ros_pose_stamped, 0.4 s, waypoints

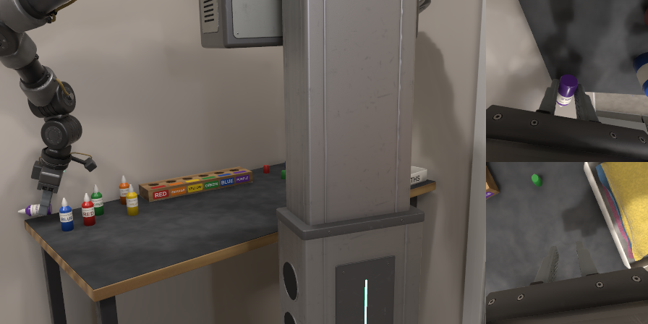R 455 -221 128, 21 1 -98, 7 -100 0, 30. L 486 522 38, 24 31 -92, -97 12 -21, 27. Base. Camera -845 392 425, 93 -27 -23, -29 -96 -4
right_pose: {position: {x: 0.4545, y: -0.2214, z: 0.1281}, orientation: {x: -0.994, y: -0.035, z: -0.104, w: 0.003}}
right_gripper: {position: 0.0301}
left_pose: {position: {x: 0.4858, y: 0.5222, z: 0.0384}, orientation: {x: -0.663, y: 0.722, z: 0.036, w: 0.196}}
left_gripper: {position: 0.0269}
base: {forward: 0.0000, left: 0.0000, turn_left: 0.000}

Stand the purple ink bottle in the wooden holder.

right_pose: {position: {x: 0.4544, y: -0.2214, z: 0.1282}, orientation: {x: -0.994, y: -0.035, z: -0.104, w: 0.003}}
left_pose: {position: {x: 0.4682, y: 0.5092, z: 0.1280}, orientation: {x: -0.683, y: 0.710, z: 0.035, w: 0.169}}
left_gripper: {position: 0.0235}
base: {forward: -0.0001, left: 0.0000, turn_left: 0.000}
